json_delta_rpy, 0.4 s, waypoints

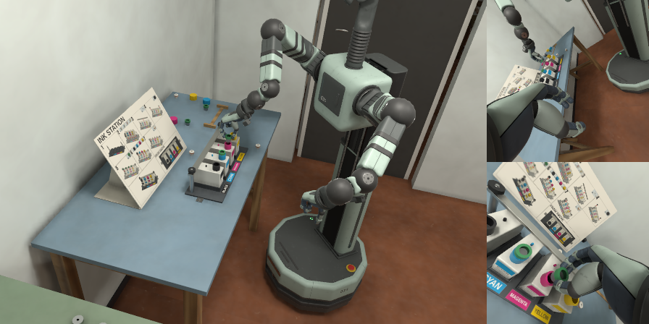R 500 -111 973, 0 0 -100, 70 -71 -1, 21, tips 12 22 104, 20 55 105, 5 55 105, -8 36 47. L 454 429 1011, 0 0 -100, 0 100 0, 39, tips 13 -14 105, 20 -65 105, 5 -65 105, -8 -34 56. Base. Camera 1070 1144 1864, -37 -72 -59, -91 41 7

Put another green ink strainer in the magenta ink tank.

{"right": {"position": {"x": -0.6, "y": -0.6, "z": -19.9}, "rotation": {"roll": -0.1, "pitch": -0.6, "yaw": 0.4}, "grip": 0.07, "thumb": {"thumb_x": 1.1, "thumb_y": 13.4, "thumb_z": -3.2}, "index": {"index_x": -0.6, "index_y": -6.0, "index_z": -0.9}, "middle": {"middle_x": 0.0, "middle_y": -6.0, "middle_z": -2.0}, "ring": {"ring_x": 0.0, "ring_y": -0.7, "ring_z": 1.6}}, "left": {"position": {"x": -0.1, "y": -0.4, "z": 0.1}, "rotation": {"roll": 0.1, "pitch": -0.2, "yaw": -0.1}, "grip": 0.47, "thumb": {"thumb_x": 1.2, "thumb_y": 1.0, "thumb_z": -0.8}, "index": {"index_x": 0.0, "index_y": -0.5, "index_z": 0.0}, "middle": {"middle_x": -0.2, "middle_y": -0.1, "middle_z": 0.1}, "ring": {"ring_x": 0.0, "ring_y": 0.0, "ring_z": 0.1}}, "base": {"forward": 0.0, "left": -0.1, "turn_left": 0.0}}
